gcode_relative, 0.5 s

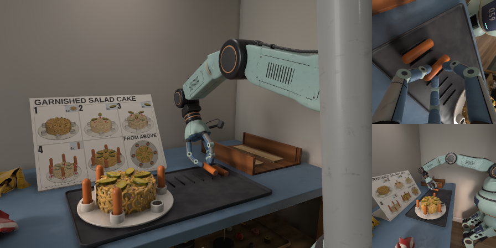R 520 -32 51, -56 0 -83, -42 86 29, 25, tips 0 -15 147, 25 14 146, -14 11 146. Base. Camera -219 473 352, 85 -49 -19, -49 -87 1

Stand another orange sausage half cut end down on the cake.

G91 G1 X-36.8 Y54.5 Z32.8 A-2.6 B-18.2 C-3.4 S9.6
M100 (thumb) 0.0 1.4 1.1
